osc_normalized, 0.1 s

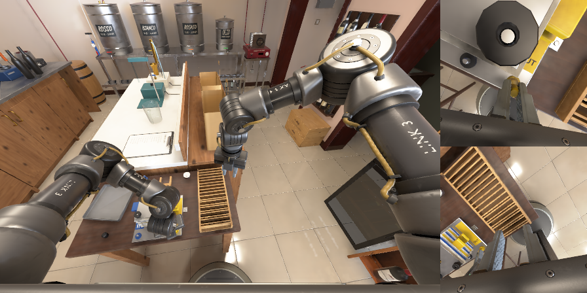R 465 -37 1121, 0 0 -100, -26 -97 0, 30. L 328 210 881, 18 8 -98, 39 -92 0, 10. Base. Head 0 46. Camera 131 0 1616, 70 0 -72, 0 -100 0

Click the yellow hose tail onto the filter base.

[0.000, 0.000, 0.000, 0.000, 0.000, 0.000, 0.46, 0.001, 0.000, -0.007, 0.000, 0.000, 0.000, 0.99, 0.000, 0.000, 0.000, 0.000, 0.000]
